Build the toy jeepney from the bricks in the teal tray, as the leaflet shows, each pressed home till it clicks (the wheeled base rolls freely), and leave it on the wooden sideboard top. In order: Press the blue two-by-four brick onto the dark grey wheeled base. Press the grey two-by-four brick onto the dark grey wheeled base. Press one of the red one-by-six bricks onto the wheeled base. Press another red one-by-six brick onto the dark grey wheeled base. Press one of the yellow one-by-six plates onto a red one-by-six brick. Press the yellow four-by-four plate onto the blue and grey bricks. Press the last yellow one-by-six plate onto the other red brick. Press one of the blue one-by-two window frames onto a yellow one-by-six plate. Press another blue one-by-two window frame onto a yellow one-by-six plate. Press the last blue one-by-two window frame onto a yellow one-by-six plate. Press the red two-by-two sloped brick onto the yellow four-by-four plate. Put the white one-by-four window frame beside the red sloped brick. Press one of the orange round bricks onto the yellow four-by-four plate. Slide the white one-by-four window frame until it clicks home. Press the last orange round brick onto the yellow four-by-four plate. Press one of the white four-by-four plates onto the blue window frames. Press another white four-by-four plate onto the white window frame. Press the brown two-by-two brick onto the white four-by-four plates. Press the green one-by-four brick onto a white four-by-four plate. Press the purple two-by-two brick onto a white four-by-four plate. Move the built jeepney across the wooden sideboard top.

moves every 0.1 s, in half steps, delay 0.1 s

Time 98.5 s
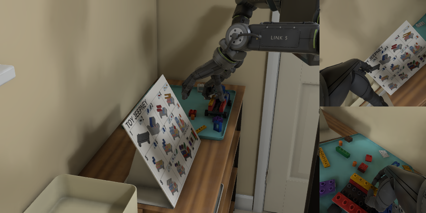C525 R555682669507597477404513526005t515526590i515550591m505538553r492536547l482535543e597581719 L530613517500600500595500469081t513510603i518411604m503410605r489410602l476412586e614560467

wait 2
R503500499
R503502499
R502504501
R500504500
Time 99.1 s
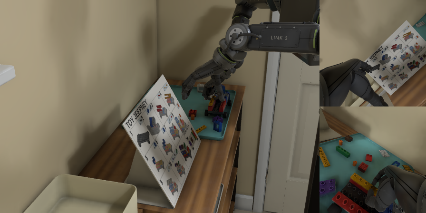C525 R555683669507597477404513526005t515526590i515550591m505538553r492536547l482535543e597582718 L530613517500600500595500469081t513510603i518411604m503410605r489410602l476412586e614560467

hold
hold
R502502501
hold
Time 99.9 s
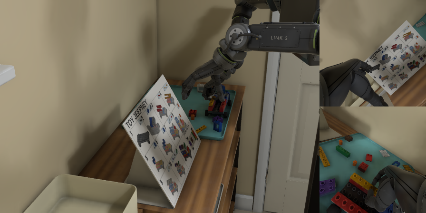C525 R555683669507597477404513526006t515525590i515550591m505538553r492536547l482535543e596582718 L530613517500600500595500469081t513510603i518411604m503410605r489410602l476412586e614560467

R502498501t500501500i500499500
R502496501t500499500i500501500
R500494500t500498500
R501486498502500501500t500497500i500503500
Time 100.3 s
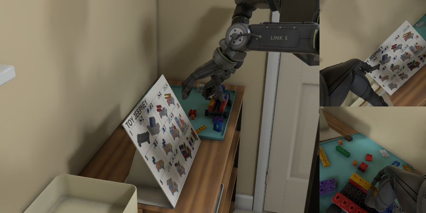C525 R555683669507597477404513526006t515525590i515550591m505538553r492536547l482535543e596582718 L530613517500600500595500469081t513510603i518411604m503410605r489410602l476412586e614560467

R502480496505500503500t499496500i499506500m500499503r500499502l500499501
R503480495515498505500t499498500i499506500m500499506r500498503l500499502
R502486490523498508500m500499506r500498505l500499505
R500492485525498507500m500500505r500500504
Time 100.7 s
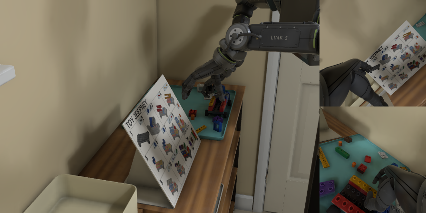C525 R555680668505598483404510526012t514521590i515556591m505536557r492535549l482534544e597581719 L530613517500600500595500469081t513510603i518411604m503410605r489410602l476412586e614560467

R500496485524498509500m500500504r500500502
R501498487521498507500r500500502
R502498492515500505500l500500501
R503498495510500502500r500500502l500500501
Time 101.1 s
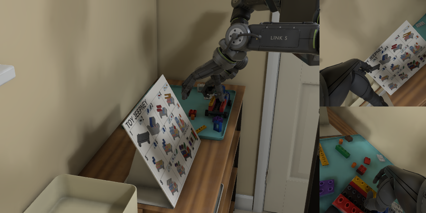C525 R555679666501600497404501526012t514522590i514557591m505536562r492534553l482533548e592584717 L530613517500600500595500469081t513510603i518411604m503410605r489410602l476412586e614560467

Rl500500501
Rr500500501
R502500501l501500501
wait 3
Rt500505500i500496501
hold
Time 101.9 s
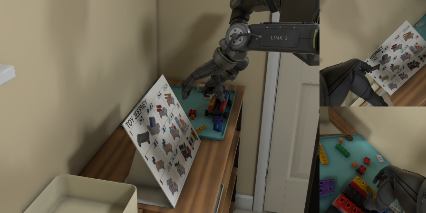C525 R555679666500600500404500526012t514522590i514557591m505536562r492534555l482533550e591586716 L530613517500600500595500469081t513510603i518411604m503410605r489410602l476412586e614560467

Ri500495500
Ri501495500
Ri501495500
Rt500501500i500496500
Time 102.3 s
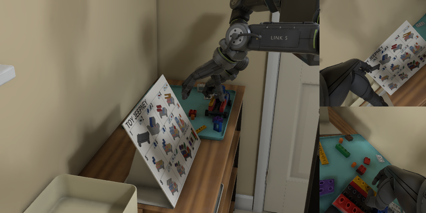C525 R555679666500600500404500526005t514526590i515552592m505536562r492534555l482533550e591586716 L530613517500600500595500469081t513510603i518411604m503410605r489410602l476412586e614560467

Rt500502500i500497500
Rt500503500
Rt500504500
Rt501501499i501498499
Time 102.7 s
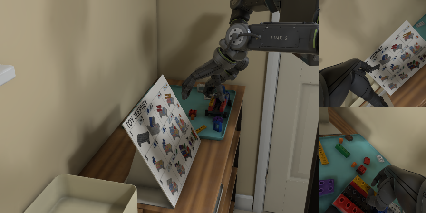C525 R555679666500600500404500526001t514528591i515548592m505536562r492534555l482533550e591586716 L530613517500600500595500469081t513510603i518411604m503410605r489410602l476412586e614560467

R502504501t501504498i501494497m500500499r500500499l500500499
R504510502t500500499i500499499m500500501r500500501l500499500
R504514502499500502500t500501501i500502501m500500501
R502514501l500500501e487504494
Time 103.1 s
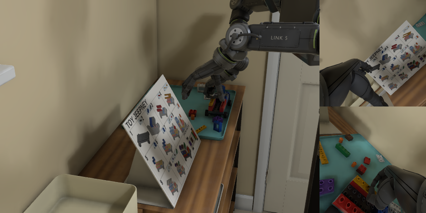C525 R555680666500600500404500526000t515532589i516544590m505536562r492534555l482533549e591586715 L530613517500600500595500469081t513510603i518411604m503410605r489410602l476412586e614560467

R502514501i500502501e487504494
R502516501e492510494
R502516501i499501501e497512497
R502518501i499501501e499514497
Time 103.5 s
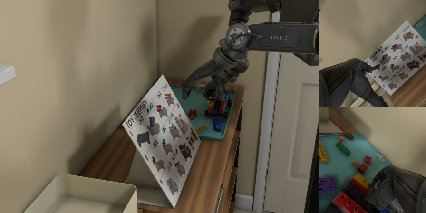C525 R555682666499600500404499526000t515532590i516547591m505536563r492534556l482533550e589587715 L530613517500600500595500469081t513510603i518411604m503410605r489410602l476412586e614560467

R501522503t500499501
R501524503t500503499i500497499m500500499r500500499l500500499
R502522505t501507497i501494498m500500497r500500497l500500498
R502522505t501510496i501492497
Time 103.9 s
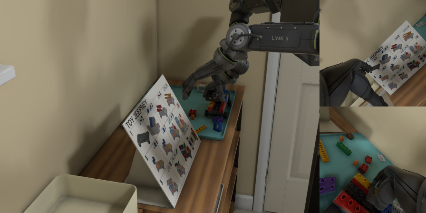C525 R555683666499600500404499526000t515532588i516546589m505536562r492534556l482533550e589588714 L530613516500600500595500469081t513510603i518411604m503410605r489410602l476412586e614560467

R502516505m500500497l501500498
R503508503t501507499i501494500m500500497r500500498l501501498
R503500503t500503500i500497501r500500498
R503492503t500502501i500499502m500500498r500500498l500500498
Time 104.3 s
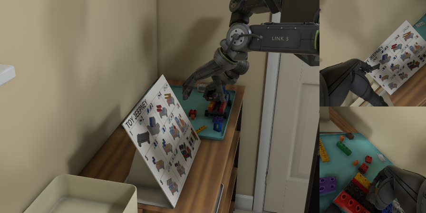C525 R555683666499600500404499526000t515533588i516545588m506537559r492534553l482533547e589589714 L530613516500600500595500469081t513510603i518411604m503410605r489410602l476412586e614560467

R503488503
R502484501i500498500
R502484501t500504499i501497499r500501499
Rt500505498i501496498m500501499l500501499
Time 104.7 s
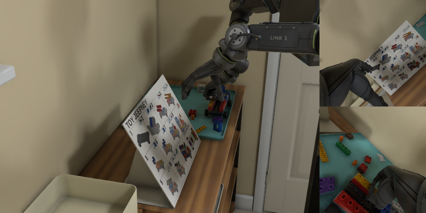C525 R555682666500600500404500526000t515533589i516545591m506537557r492534551l482533546e591588715 L530613517500600500595500469081t513510603i518411604m503410605r489410602l476412586e614560467

Rt500503499i500497499m500500498r500501498
Rm500501498
Rt500501499i500498499m500500499
Rm500500501r500500501l500500501
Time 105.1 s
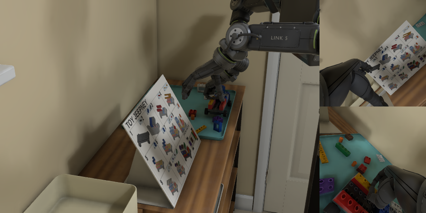C525 R555681667500600500404500526000t515534590i516545591m506537555r492535549l482534545e591587716 L530613517500600500595500469081t513510603i518411604m503410605r489410602l476412586e614560467

Rt500501500i500499500m500499503r500499502l500499502
R503500499r500499503
R503504499m500500503l500499502
R503508499t500499500i500502500r500500502
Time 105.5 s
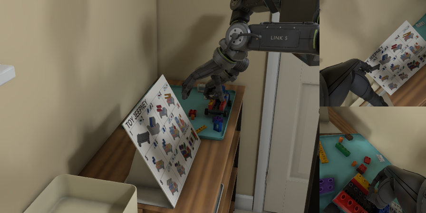C525 R555681666500600500404500526000t515534590i516545592m506536557r492534551l482533546e591587716 L530613517500600500595500469081t513510603i518411604m503410605r489410602l476412586e614560467

R502510501t500498500i500503500m500500505r500500504l500500503
Rr500499503
Rm500500502r500500502
Rm500500501
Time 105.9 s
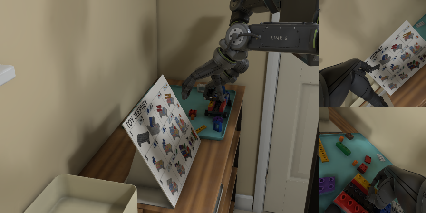C525 R555682666500600500404500526000t515532590i516547592m506536562r492534555l482533549e590588715 L530613517500600500595500469081t513510603i518411604m503410605r489410602l476412586e614560467

Rt500498500i500501500
Rt500493500i499506500
Rt500492500i499507500
hold
hold
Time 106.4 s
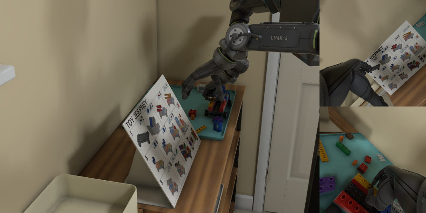C525 R555682667500600500404500526005t515527590i515552592m506536563r492534555l482533550e590588715 L530613517500600500595500469081t513510603i518411604m503410605r489410602l476412586e614560467

hold
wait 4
R502496501
R501482503
R498466504500502500500
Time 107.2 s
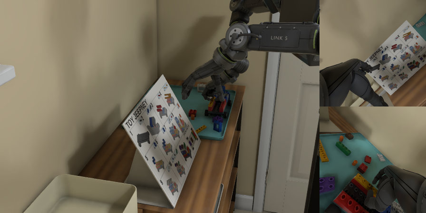C525 R555682667500600500404500526009t515524590i515555592m506536563r492534555l482533550e591588715 L530613517500600500595500469081t513510603i518411604m503410605r489410602l476412586e614560467

R481454527499510502500
R459452556497522501500
R434462584495532502500
R423476599495538502500
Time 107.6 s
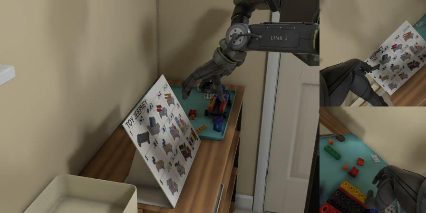C525 R550674673499600499406500534009t515524590i515555592m506536563r492534555l482533550e595583718 L530613517500600500595500469081t513510603i518411604m503410605r489410602l476412586e614560467

R418488605495542502500
R417494607497542503500
R415496606497542503500
R418498605497542505500
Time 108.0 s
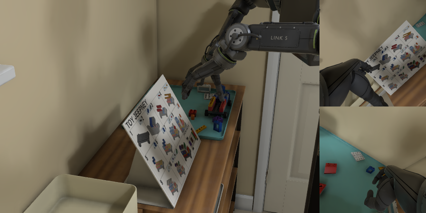C525 R536673691498600496417500556009t515524590i515555592m506536563r492534555l482533550e598579719 L530613517500600500595500469081t513510603i518411604m503410605r489410602l476412586e614560467

R418498605497542505500
R418498605497542505500
R416498604498542504500e452510480
R418502605498542504500e442516473
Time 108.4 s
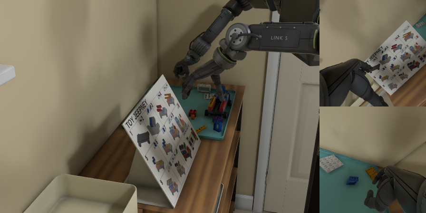C525 R521673711494600494435501576009t515524590i515555592m506536563r492534555l482533550e594580718 L530613517500600500595500469081t513510603i518411604m503410605r489410602l476412586e614560467

R419512604500540504500e431524464
R422530601500540504500e420540450
R435554582500534504500
R452572561500526504500
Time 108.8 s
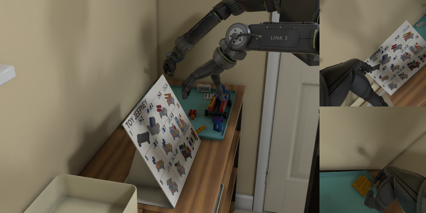C525 R506676729491599494456501590009t515524590i515555592m506536563r492534555l482533550e582584712 L530613517500600500595500469081t513510603i518411604m503410605r489410602l476412586e614560467

R472576536503516503500
R488564516
R498542504504504502500
R503522499
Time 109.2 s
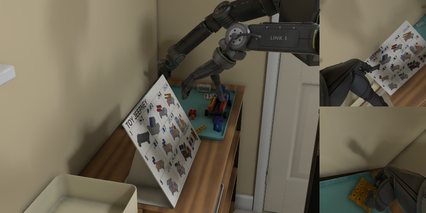C525 R501688736489599495464501593009t515524590i515555592m506536563r492534555l482533550e571596701 L530613517500600500595500469081t513510603i518411604m503410605r489410602l476412586e614560467

hold
hold
hold
hold
hold
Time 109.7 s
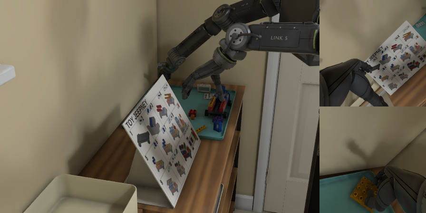C525 R501690736488599496465500594009t515524590i515555592m506536563r492534555l482533550e570599698 L530613517500600500595500469081t513510603i518411604m503410605r489410602l476412586e614560467

Rt499496500i499504500
Rt498490500i498510500
Rt497488502i498514500
Rt499485506i499516506
Rt499489506i499512507
